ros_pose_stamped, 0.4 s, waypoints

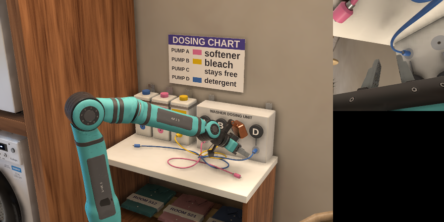R 623 -278 91, 68 -43 -60, 53 85 0, 34. Camera -843 -1021 859, 74 59 -33, 62 -78 -3
pose: {position: {x: 0.6227, y: -0.2782, z: 0.0915}, orientation: {x: 0.249, y: 0.859, z: -0.123, w: 0.430}}
gripper: {position: 0.0344}

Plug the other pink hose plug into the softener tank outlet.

pose: {position: {x: 0.5804, y: -0.2754, z: 0.0864}, orientation: {x: 0.449, y: 0.777, z: -0.220, w: 0.382}}
